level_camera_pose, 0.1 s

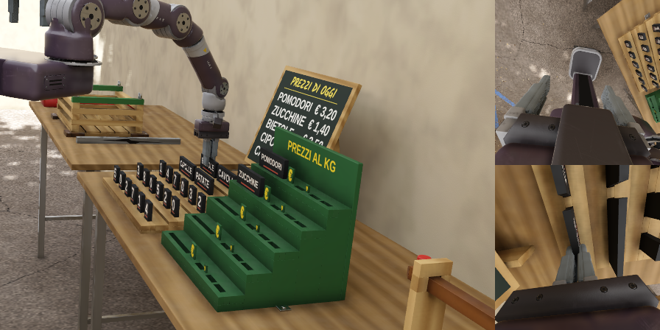R -73 457 2026, 0 100 1, -92 0 -38, 9. L -607 91 1975, 0 100 0, 93 0 -37, 94. Base. Camera 545, 2 22 98, 100 -9 0
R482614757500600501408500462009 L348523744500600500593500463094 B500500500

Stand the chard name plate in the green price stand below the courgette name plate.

R482614757500600501408500462000
